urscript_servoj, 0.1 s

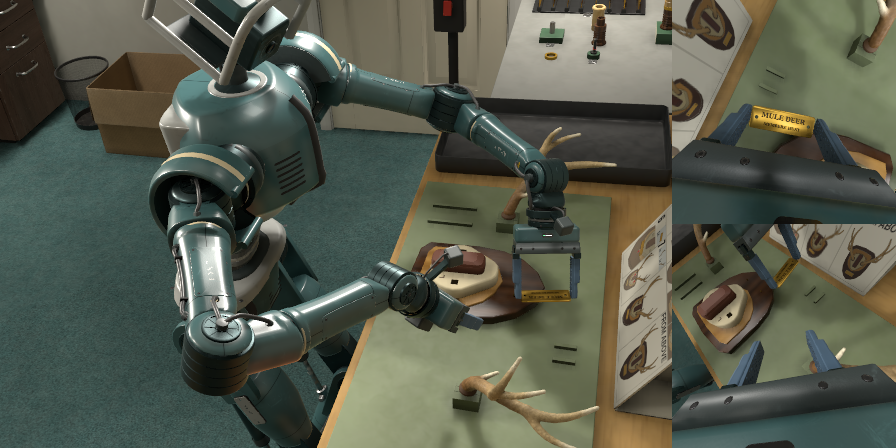R joints 89 65 -106 125 -105 33 7, 431 -135 168, 37 58 -73, 84 -54 -1, 60. L joints 67 22 -73 73 -98 67 -32, 557 21 101, 9 -46 -88, -98 -22 1, 87. Torso joints 426. Base. Camera 629 -1127 1118, -30 75 -60, 95 30 -10
servoj([1.5528, 1.1364, -1.8507, 2.1842, -1.8293, 0.5777, 0.1181]) # right
rq_move(116) # right
servoj([1.1633, 0.3799, -1.2759, 1.2744, -1.7077, 1.1713, -0.5630]) # left
rq_move(54) # left
set_torso([0.426])
set_base([0.000, 0.000, 0.0000])

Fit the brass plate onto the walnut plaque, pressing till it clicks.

servoj([1.1755, 0.3758, -1.2600, 1.2155, -1.6077, 1.2545, -0.8321]) # left
rq_move(74) # left
set_base([0.000, 0.000, -0.0001])
